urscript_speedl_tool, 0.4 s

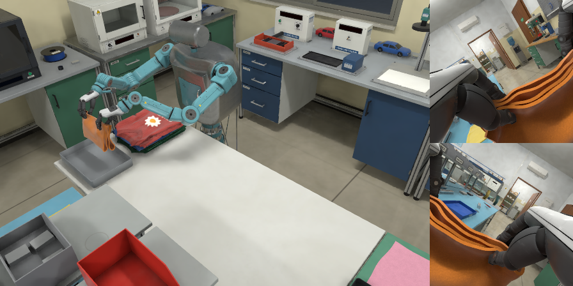R -709 968 1558, -15 85 -51, -58 -49 -65, 4, tips 14 35 126, 20 54 126, 4 53 125. L -604 969 1451, -50 85 -14, 67 49 56, 5, tips 16 -31 126, 21 -50 125, 9 -52 126. Base. Camera 1204, -3 60 80, 100 4 0

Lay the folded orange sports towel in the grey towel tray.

speedl(in_tool([-0.029, 0.016, 0.083, 0.14, 0.00, 0.02]), a=5) # right
rq_move(255) # right
set_thumb([0.000, 0.000, 0.000]) # right
set_index([0.000, 0.000, 0.000]) # right
set_middle([0.000, 0.000, 0.000]) # right
speedl(in_tool([-0.019, -0.018, 0.087, -0.13, 0.01, -0.03]), a=5) # left
rq_move(255) # left
set_thumb([0.000, 0.000, 0.000]) # left
set_index([0.000, 0.000, 0.000]) # left
set_middle([0.000, 0.000, 0.000]) # left
set_base([0.000, 0.000, 0.000])
